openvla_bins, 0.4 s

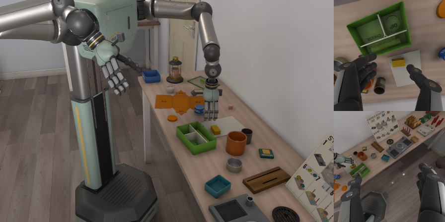R -122 -110 992, 65 72 25, -27 53 -80, 126, tips 0 -75 145, 23 74 147, 0 74 147, -23 74 147. L 208 12 1474, -1 86 50, -3 -50 86, 69, tips 0 50 146, 23 -37 147, 0 -37 147, -23 -38 147. Base. Camera 903, 1 -86 -51

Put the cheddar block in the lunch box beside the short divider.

128 128 128 128 128 128 255 128 128 128 128 128 128 128 128 128 128 128 128 137 121 133 128 176 157 103 128 120 128 128 128 128 128 128 128 128 128 128 128 128 128
